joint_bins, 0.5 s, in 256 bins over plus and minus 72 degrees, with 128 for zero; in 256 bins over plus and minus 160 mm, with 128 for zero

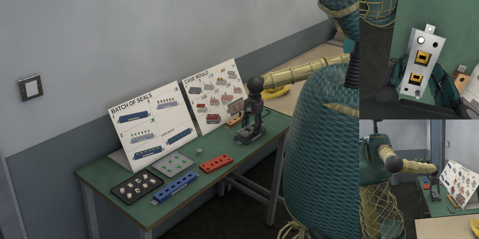R joints 99 106 62 129 75 76 -41, 396 -568 61, 0 -1 -100, 91 -41 0, 58. Torso joints 702. Base. Camera 172 1103 1058, 29 -81 -50, -94 -34 0

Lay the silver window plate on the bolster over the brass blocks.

127 127 126 127 126 125 129 109 128 128 128 128
